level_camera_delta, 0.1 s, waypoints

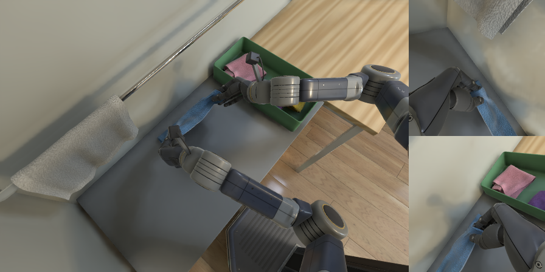R 23 605 400, -84 54 -9, 19 44 88, 1, tips 15 36 126, 21 51 126, 3 51 126, -13 47 122, -28 49 110. L -101 603 266, 1 54 84, 86 -44 27, 0, tips 15 -39 125, 23 -52 126, 4 -51 127, -12 -47 122, -28 -49 110. Camera 775, -2 92 40, 100 3 0

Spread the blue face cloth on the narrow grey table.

R522527480492501490499t502523492i498488495m501493497r500500500l500501500 L523528479491499492501t502478492i497512495m501507496r500500500l500500500
